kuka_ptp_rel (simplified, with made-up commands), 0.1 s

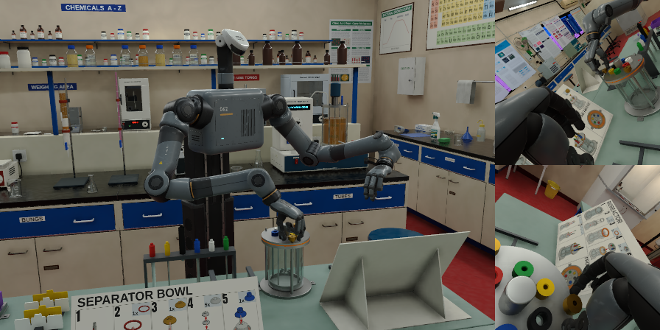R joints 13 33 -41 114 25 -63 14, 504 -66 216, 0 0 -100, 79 62 0, 18, tips 16 23 123, 26 70 125, 6 43 72, -13 41 64. L joints 7 37 15 94 91 -91 -68, 510 341 281, 12 -33 -94, -31 88 -35, 33, tips 17 -22 123, 26 -71 124, 6 -71 124, -13 -40 67. Torso joints 828. Base. Camera 1495 -996 730, -78 59 -20, 61 79 -2

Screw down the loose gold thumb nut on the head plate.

R: PTP_REL {A1 -0.41, A2 0.91, A3 0.72, A4 0.28, A5 0.97, A6 0.41, A7 -0.63}
R: GRIP(18.9)
L: PTP_REL {A1 0.01, A2 -0.01, A3 -0.04, A4 0.05, A5 -0.04, A6 0.03, A7 0.05}
L: GRIP(32.7)
